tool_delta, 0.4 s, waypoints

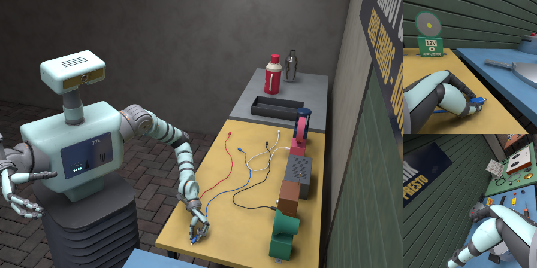R -340 503 629, 99 12 4, 1 27 -96, 81, tips 13 -10 103, 18 89 104, 3 90 105. L -16 1022 1001, -32 62 -72, -91 0 41, 4, tips 13 -25 105, 13 -48 107, 5 -36 62. Base. Camera 1033, 0 49 87, 100 -1 0

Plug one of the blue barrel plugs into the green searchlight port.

R500500500 L503500498501500499496t502481492i504520490m501500496 B500500500
